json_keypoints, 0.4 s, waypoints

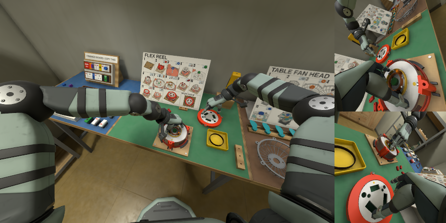R 554 -277 54, 0 1 -100, 2 100 1, 55, tips 13 -7 104, 12 86 105, 5 37 62, -8 34 55. L 443 -58 63, 2 0 -100, -42 91 -1, 57, tips 12 8 104, 13 -86 105, 6 -37 62, -8 -34 55. Base. Camera 135 -6 520, 69 -4 -72, -6 -100 0
{"right": {"points": [553.6, -278.2, 174.5, 553.3, -314.6, 54.1, 555.1, -239.2, 54.9], "thumb": [12.5, -6.9, 104.1], "index": [12.4, 85.6, 104.9], "middle": [5.2, 36.8, 61.9], "ring": [-8.5, 33.8, 55.4]}, "left": {"points": [441.0, -58.3, 182.9, 426.8, -23.4, 62.6, 459.1, -93.4, 63.3], "thumb": [12.4, 8.1, 103.9], "index": [12.6, -86.4, 104.7], "middle": [5.7, -36.8, 62.1], "ring": [-8.4, -33.9, 55.4]}, "base": [0.0, 0.0, 0.000]}

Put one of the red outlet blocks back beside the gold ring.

{"right": {"points": [552.9, -277.7, 174.4, 552.8, -314.6, 54.1, 555.1, -238.5, 54.8], "thumb": [11.7, -7.3, 104.1], "index": [12.5, 84.8, 105.1], "middle": [5.2, 37.1, 62.0]}, "left": {"points": [484.6, -61.1, 213.9, 468.9, -26.3, 93.8, 501.0, -96.1, 93.9], "thumb": [12.9, 8.3, 104.2], "index": [12.6, -86.6, 104.2], "middle": [5.7, -36.8, 62.2], "ring": [-8.4, -33.9, 55.6]}, "base": [-0.1, 0.2, 0.001]}
